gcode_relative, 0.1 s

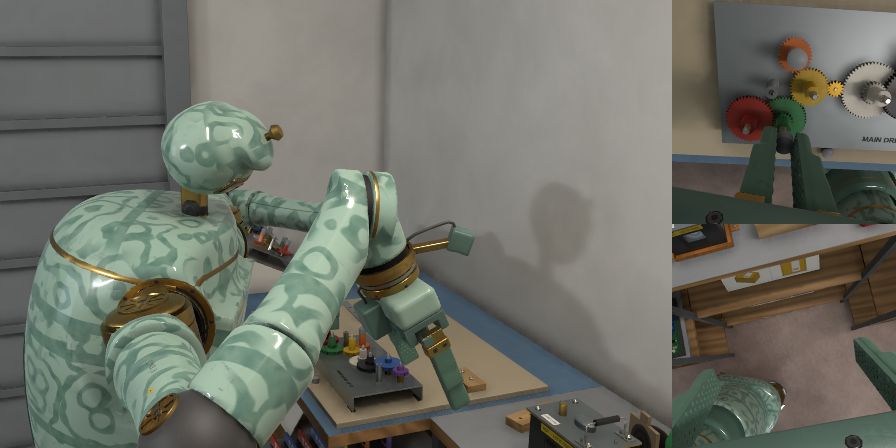R 399 -293 316, 39 14 -91, 34 -94 0, 110. L 291 398 110, 1 0 -100, 18 -98 0, 14. Base. Camera 292 -1085 680, 0 97 -24, 100 0 0

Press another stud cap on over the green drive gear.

T2 G91 G1 X-0.5 Y0.0 Z-2.4 A0.0 B0.0 C0.0 S0.1
